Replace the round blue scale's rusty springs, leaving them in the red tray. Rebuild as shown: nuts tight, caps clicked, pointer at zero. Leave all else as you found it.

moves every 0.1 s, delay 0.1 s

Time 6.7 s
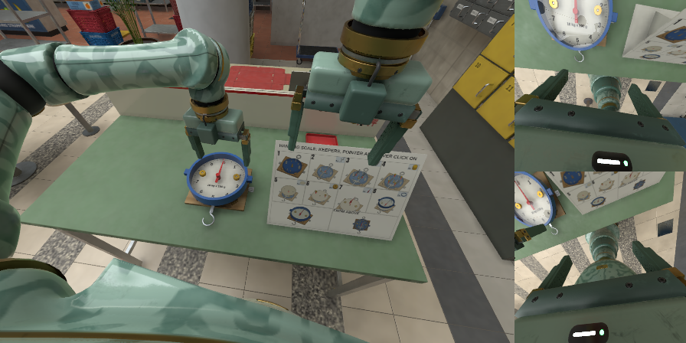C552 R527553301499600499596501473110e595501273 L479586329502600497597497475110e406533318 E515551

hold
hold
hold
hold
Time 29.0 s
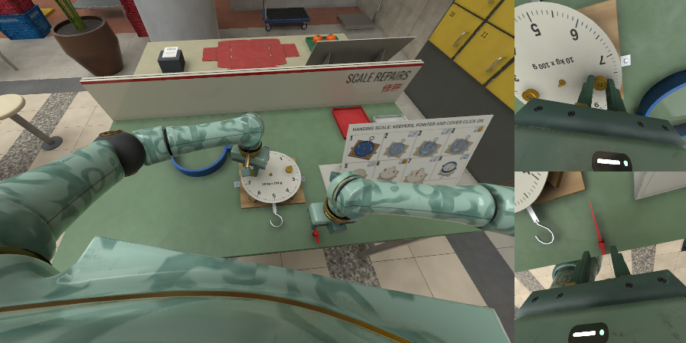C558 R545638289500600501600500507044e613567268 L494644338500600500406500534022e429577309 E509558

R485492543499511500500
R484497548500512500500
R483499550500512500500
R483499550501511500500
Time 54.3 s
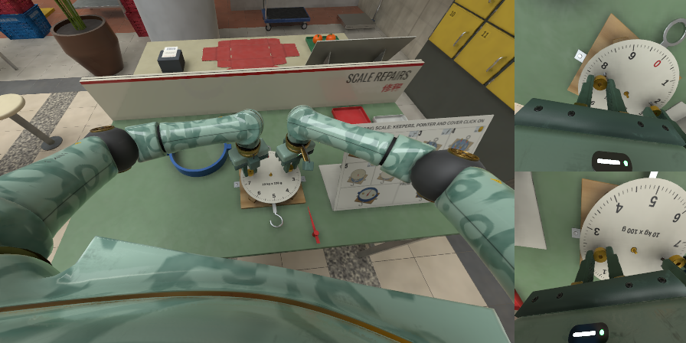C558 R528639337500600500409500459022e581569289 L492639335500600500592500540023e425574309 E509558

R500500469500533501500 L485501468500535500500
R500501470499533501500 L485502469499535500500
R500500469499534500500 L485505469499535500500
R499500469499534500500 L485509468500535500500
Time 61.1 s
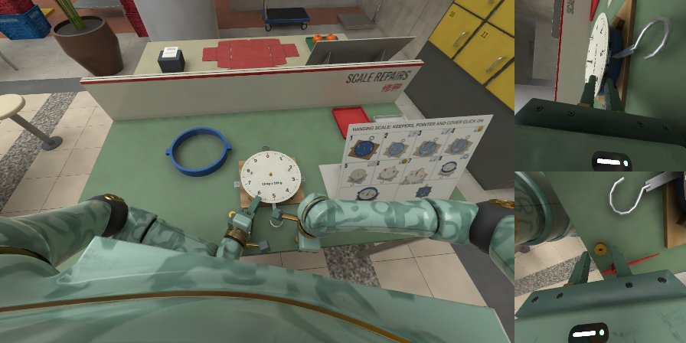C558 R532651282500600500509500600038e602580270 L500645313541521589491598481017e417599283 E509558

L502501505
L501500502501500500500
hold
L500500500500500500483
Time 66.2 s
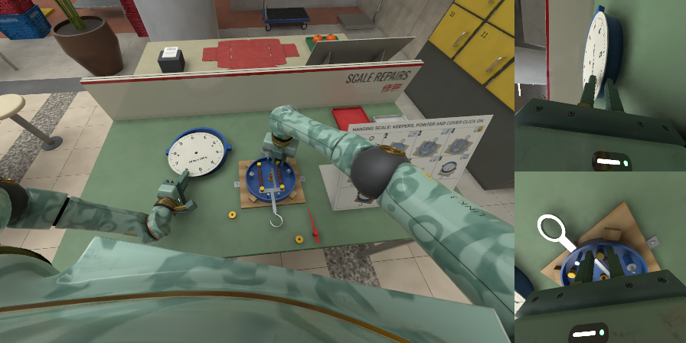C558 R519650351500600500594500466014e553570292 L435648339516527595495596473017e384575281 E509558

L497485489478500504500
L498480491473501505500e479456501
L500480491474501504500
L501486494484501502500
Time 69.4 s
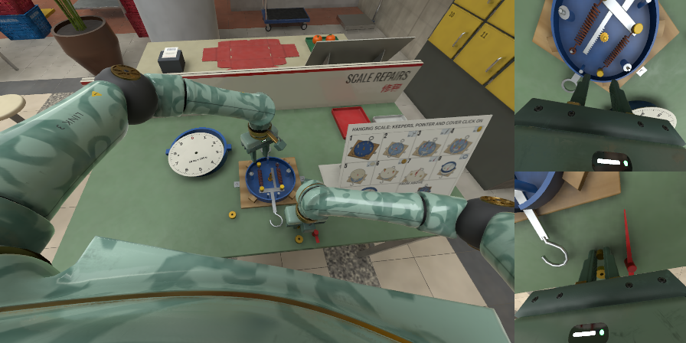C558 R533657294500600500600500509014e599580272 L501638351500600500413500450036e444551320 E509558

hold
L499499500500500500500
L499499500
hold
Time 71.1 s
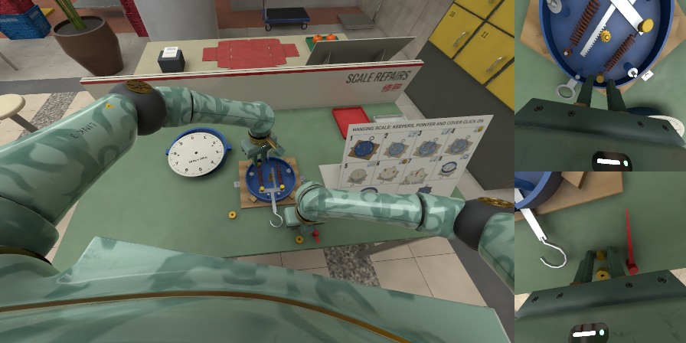C558 R533658293500600500600500509026e599581271 L501647351500600500414500450024e447559317 E509558

R500478499
R500483499
R500493500 L499500500
hold
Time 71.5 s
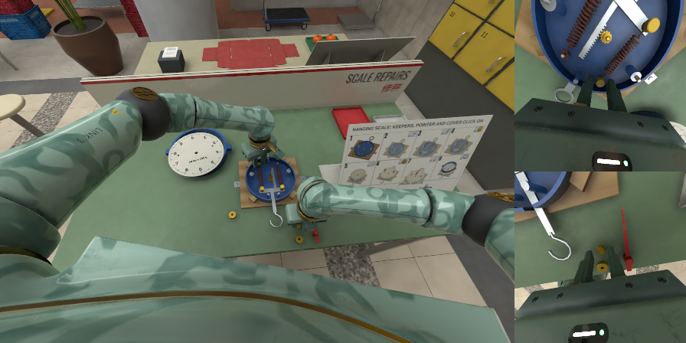C558 R533652293500600500600500509026e600578273 L501649351500600500414500450024e447559317 E509558

L500500500500500500476
hold
hold
hold
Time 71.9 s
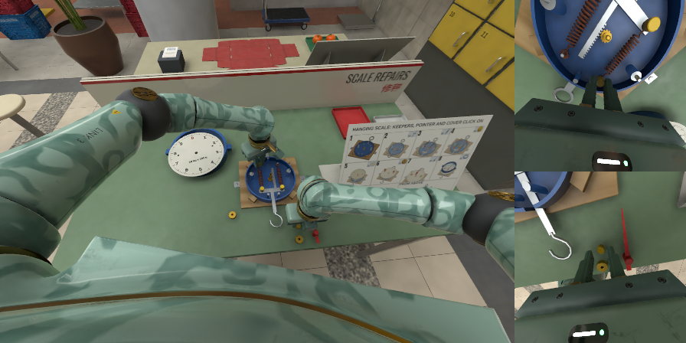C558 R533652293500600500600500509026e600578273 L501649351500600500414500450014e447560317 E509558

hold
hold
hold
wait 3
L501500499
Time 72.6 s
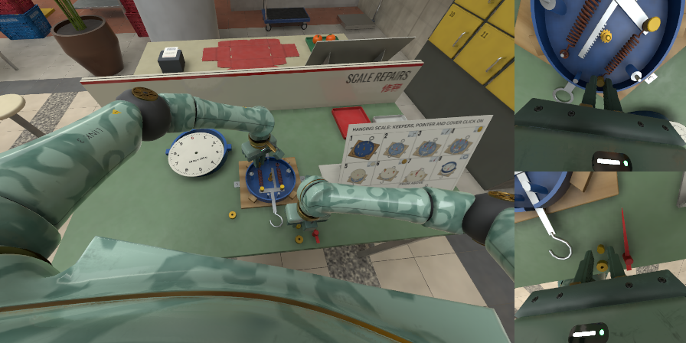C558 R533652293500600500600500509026e600578273 L501649351500600500414500450014e447560317 E509558

hold
hold
L501494498
L501488498
L500476498
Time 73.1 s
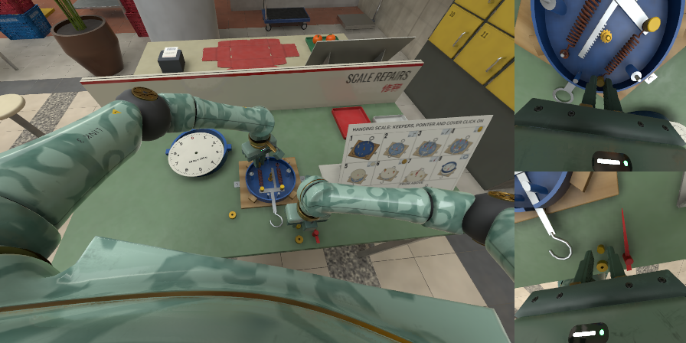C558 R533652293500600500600500509026e600578273 L501649351500600501414500450014e447559317 E509558

L500470495e491477507
L500475481
R500497500500500500474 L501486463
R499484502 L501495450
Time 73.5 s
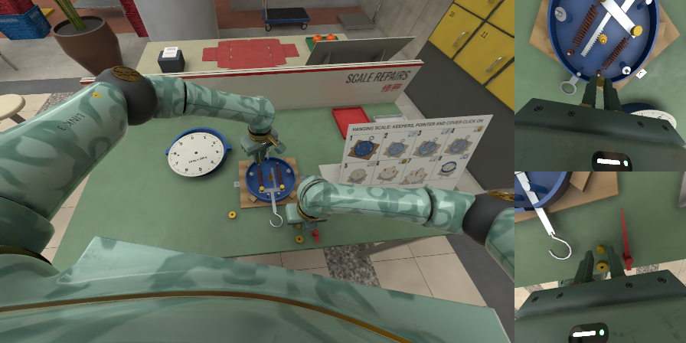C558 R533652293500600500600500509026e600578273 L501638348500600501414501450014e443551320 E509558

R498471505502497501500 L502499444
R494473514506490504500 L501502443
R490484522510482506500 L501503444e502495501
R488493528513478507500 L496506445
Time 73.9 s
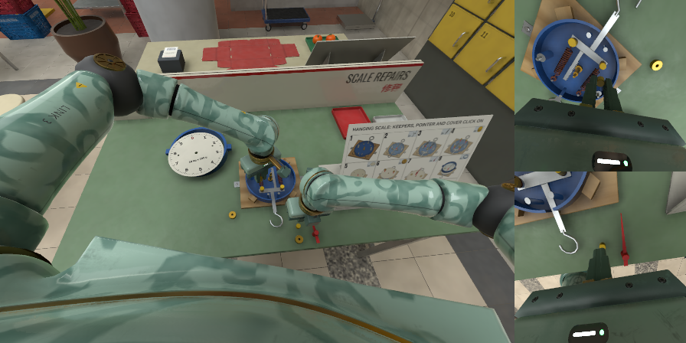C558 R532643296497600504599502515000e602574275 L502638326500600501414501450014e439547320 E509558

R488497530514478507500 L491509447499500500500
R487498530513478508500 L484513449
R486498530513478508500 L479517452
R487498530514478508500 L481526462
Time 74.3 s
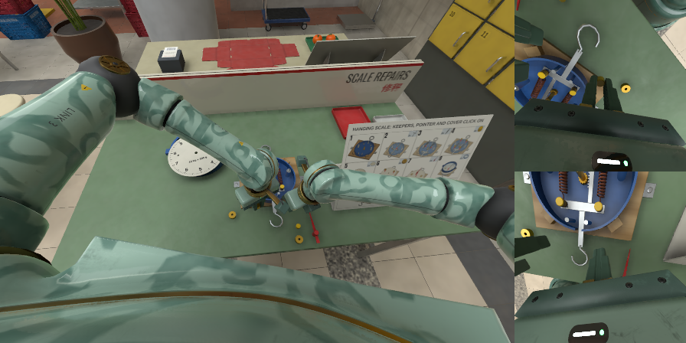C558 R526641308483597519588506546000e603574273 L498641303500600500414500450014e439549320 E509558

R487498529514478508500 L486532473
R487498527513478508500 L492529485
R488498525513480507500 L497522494
R491498518509486505500 L499513499
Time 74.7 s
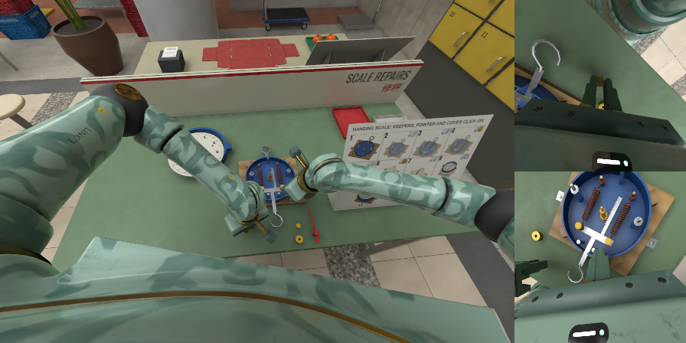C558 R521640320465589528568504573000e603575273 L492653291500600500414500450014e438559318 E509558

R495499510505492503500 L500504500500500500500
hold
hold
hold
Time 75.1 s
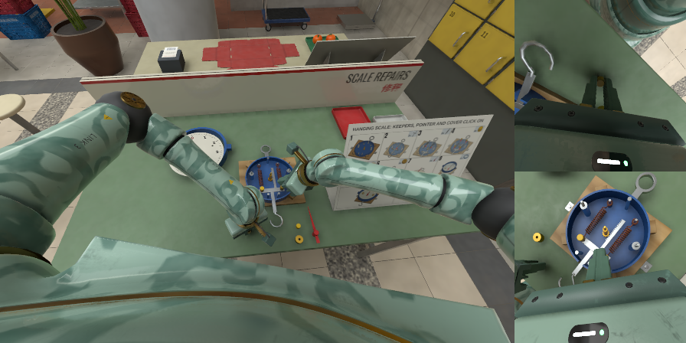C558 R519640326457585530557500582000e603574273 L492656291500600500414500450014e438561317 E509558

hold
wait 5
R486511499 L500500500500500500512
R474521499
R478524499500501500500
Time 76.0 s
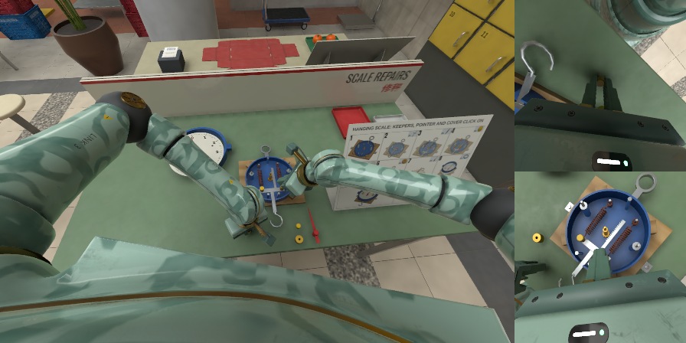C558 R515643326457585530557500582000e598578275 L492657291500600500414500450026e438561317 E509558

R490521500 L500497500
R497517499 L501480500
R499514499 L501462502500499500504
R499511501 L502461509498497498500
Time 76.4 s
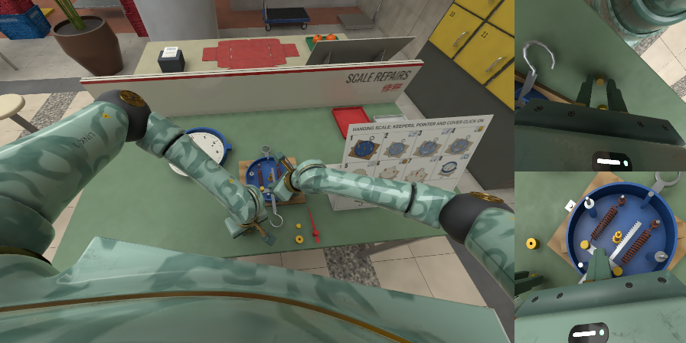C558 R511651326457585531558500581000e594582274 L492653291500600500414500450026e438559318 E509558

R498509501 L504470518495494495500
R499510500 L508483530490489492500
L511494540487485489500
L513499546486484487500
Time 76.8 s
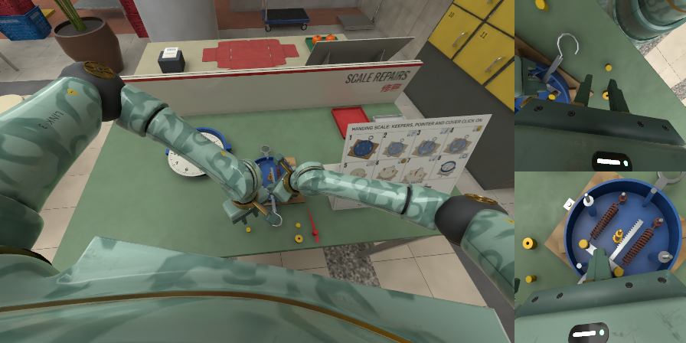C558 R510652327456584532558500581000e593583275 L494641299507600493419502442030e430550320 E509558

L514499547487483487500
L513498545487484488500
L511499540488485489500
L507499528492490492500
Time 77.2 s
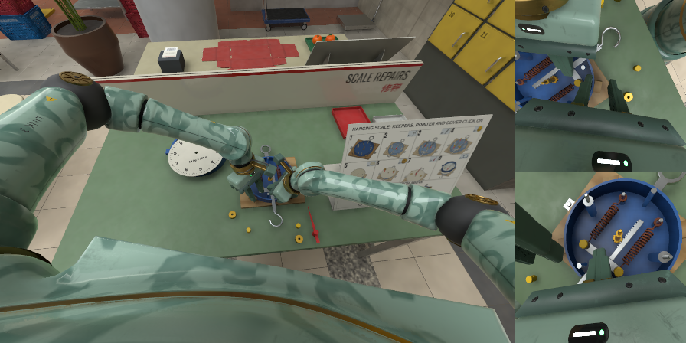C558 R510652326456584532558500581000e594583274 L500640319530592477437501422030e422556317 E509558

L504500516497494495500
L502500507
hold
L500500501499500500500
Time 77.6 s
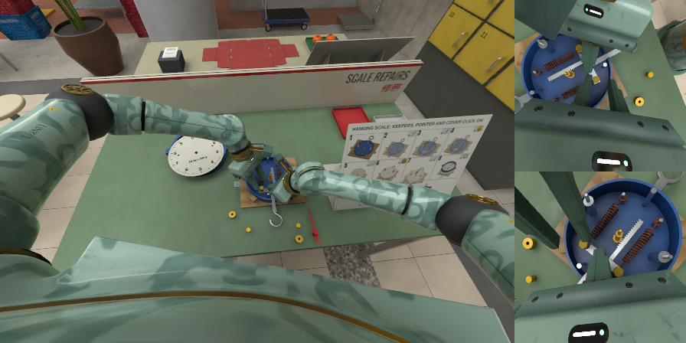C558 R510652326456584532558500581000e594583274 L502639325537589475443500418030e421558317 E509558

hold
hold
hold
hold
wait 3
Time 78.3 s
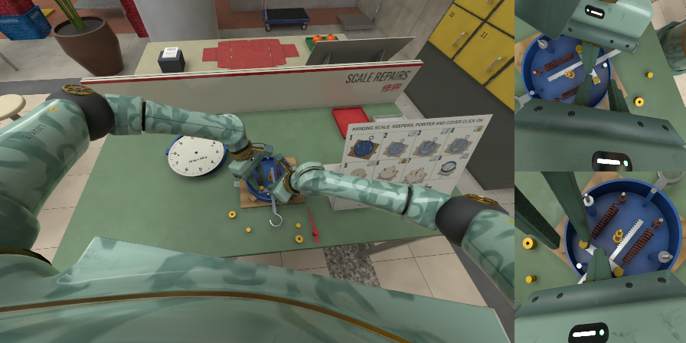C558 R510652326456584532558500581000e594583274 L502639325537589474443500418030e421558316 E509558

hold
L499501502
L499501503
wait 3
L502512502500500500492
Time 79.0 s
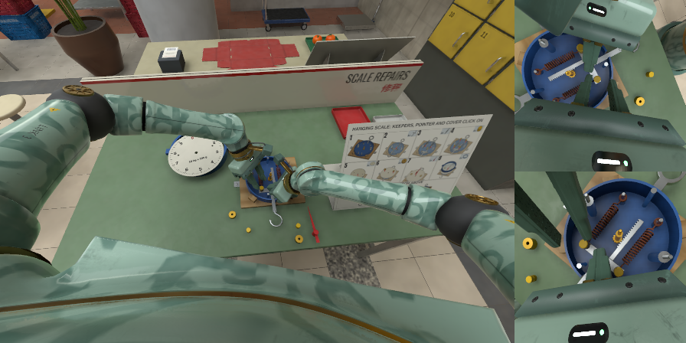C558 R510652326456584532558500581000e594583274 L502640326537589474443500418030e421558316 E509558

L504524503
L503524502
L501517502501500500500
L500509501
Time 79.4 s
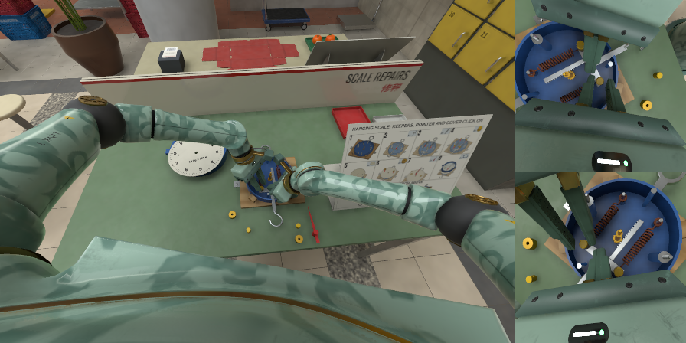C558 R510652326456584531558500581000e594583274 L503647326537589474443499418022e424563315 E509558

hold
hold
L499501502500500500479
hold
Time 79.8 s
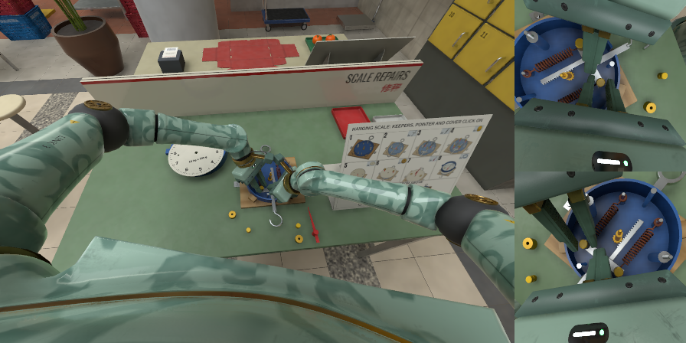C558 R510652326456584532558500581000e594583274 L503649326537589474443500418021e425564315 E509558

hold
hold
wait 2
L499496502
L499490502
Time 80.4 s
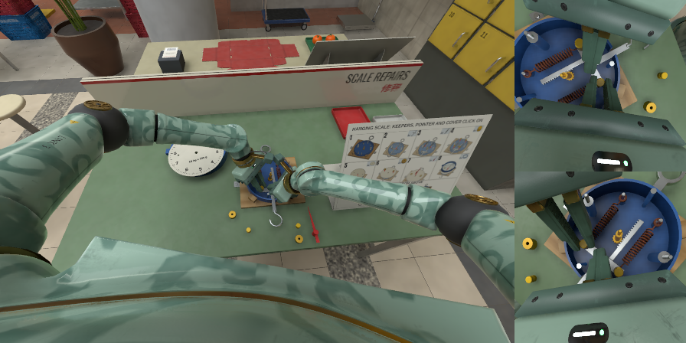C558 R510652326456584532558499581000e594583274 L503649326537589474443500418014e425564315 E509558

L499484502e497486504
R499509500 L499482499
R500502499 L498484483
R502493499 L496489467
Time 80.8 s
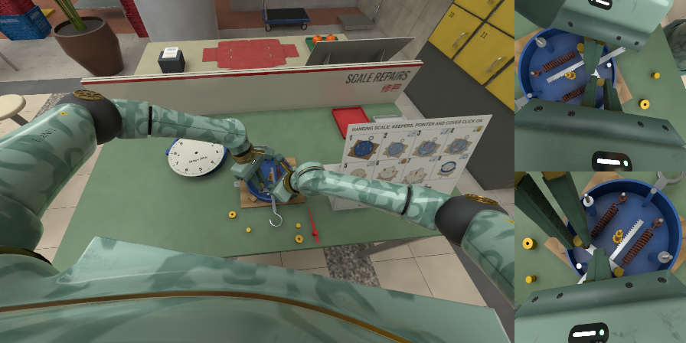C558 R510652326456584531558500581000e594583274 L503643325537589475443501418014e424560316 E509558

R507478499e512486504 L494498457
R514465499500500500530 L493510452
R523472500498500497500 L494525459
R526486500496500494500 L495536471499500500500
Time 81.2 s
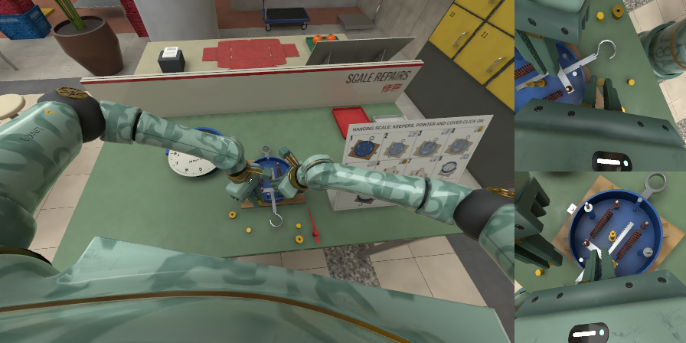C558 R516642326458586531558500581030e600575275 L500646306537589475443501418014e418560314 E509558

R521495500496500495500 L497534485
R514498500497500497500 L498524495e506513496
R507500500 L500511500
L500504500
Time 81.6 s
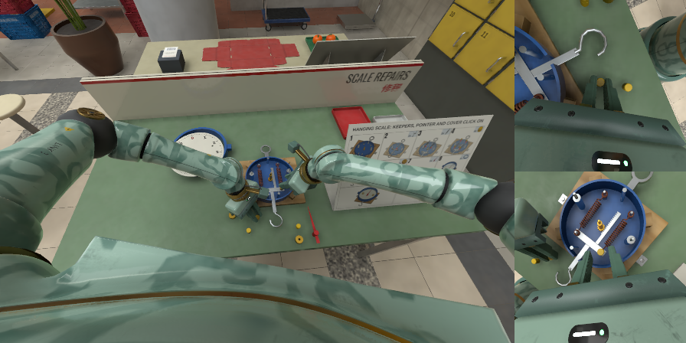C558 R522640326462589527558500581030e603572275 L499656302537589474443500418014e419566312 E509558

hold
hold
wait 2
R500499500
hold
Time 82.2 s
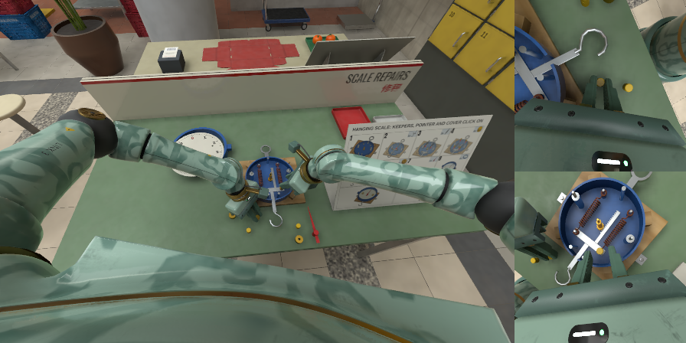C558 R523641326463589527558500581030e603572275 L499656302538589474443500418014e419566312 E509558

hold
hold
L500502500500500501512
hold
hold
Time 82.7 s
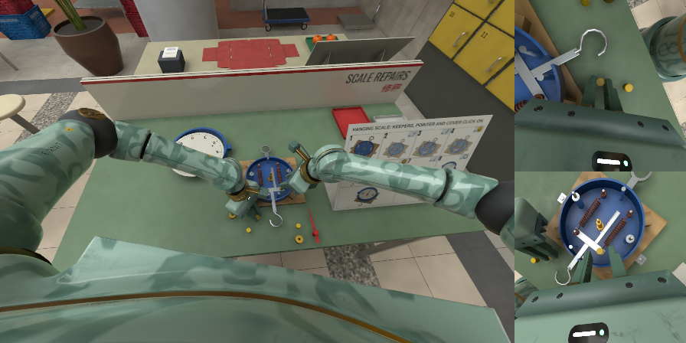C558 R523641326463589527558500581030e603572275 L499657302537589474443500418026e420566312 E509558

hold
L499489499
L499470499
L501460505
